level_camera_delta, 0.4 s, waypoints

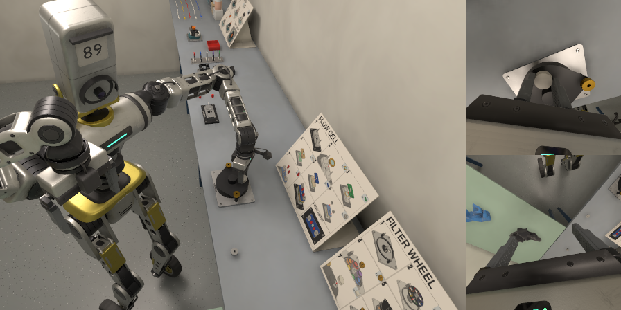R -266 521 402, 0 100 0, 55 0 84, 110. L 68 930 875, 0 100 0, -40 0 -92, 34. Base. Camera 1833, 2 68 73, 100 -3 0

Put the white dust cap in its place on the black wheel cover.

R500500500 L500501500500501500515 B500500500
